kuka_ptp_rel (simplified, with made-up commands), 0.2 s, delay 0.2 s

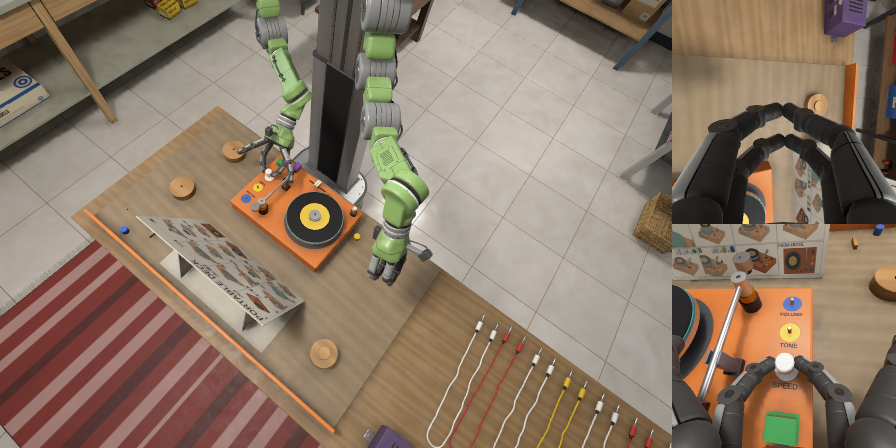R joints -57 -34 50 83 120 76 -53, 433 83 115, 76 14 -63, 11 -99 -8, 126, tips 18 -98 131, 18 104 128, -18 17 150, -18 -16 149. L joints 40 15 61 43 142 116 -79, 543 586 274, 32 27 -91, 94 -4 33, 0, tips 19 5 146, 18 -8 146, -18 -5 146, -18 8 146. Torso joints 826. Base. Camera 873 589 1114, -39 -19 -90, -61 78 10

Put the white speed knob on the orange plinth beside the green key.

R: PTP_REL {A1 0.00, A2 0.25, A3 -0.49, A4 -0.36, A5 0.02, A6 -0.58, A7 0.62}
